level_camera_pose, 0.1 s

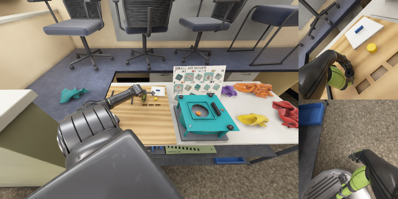R 260 925 -203, -32 69 64, 83 53 -15, 96, tips 15 -12 123, 21 106 124, 4 106 125, -13 107 122, -28 104 102. L -45 631 594, 1 100 0, -15 0 -99, 22, tips 15 -28 124, 24 -64 126, 6 -67 125, -10 -40 63, -21 -39 57. Base. Head 50 47. Camera 1425, 0 73 69, 100 0 0
R565731199468569564583553485096t500500500i500500500m500500500r500500500l500500500 L489658398501600500485500401022t500500500i500500500m500500500r500500500l500500500 B500500500 E500500

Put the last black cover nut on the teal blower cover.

L489658398501600500485500401007t501487497i499508498m500507498r500500498l501500498
